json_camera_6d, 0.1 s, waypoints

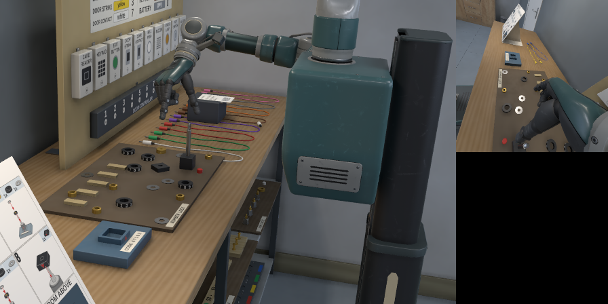R -121 -98 1591, 13 99 9, -68 15 -72, 72, tips 15 -12 123, 15 106 124, 6 43 75, -10 40 66, -21 39 60. Base. Camera 605, 6 -94 -32
{"arm": {"position": [-0.121, -0.098, 1.591], "rotation": [0.719, -0.037, -0.694, -0.682, 0.154, -0.715], "gripper": 0.072, "thumb": [0.015, -0.012, 0.123], "index": [0.015, 0.106, 0.124], "middle": [0.006, 0.043, 0.075], "ring": [-0.010, 0.040, 0.066], "little": [-0.021, 0.039, 0.060]}, "base": [0.000, 0.000, 0.000]}

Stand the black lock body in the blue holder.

{"arm": {"position": [-0.109, -0.096, 1.626], "rotation": [0.869, -0.138, -0.476, -0.437, 0.239, -0.867], "gripper": 0.071, "thumb": [0.015, -0.012, 0.123], "index": [0.016, 0.106, 0.124], "middle": [0.006, 0.043, 0.075], "ring": [-0.010, 0.040, 0.066], "little": [-0.021, 0.038, 0.060]}, "base": [0.000, 0.000, 0.000]}
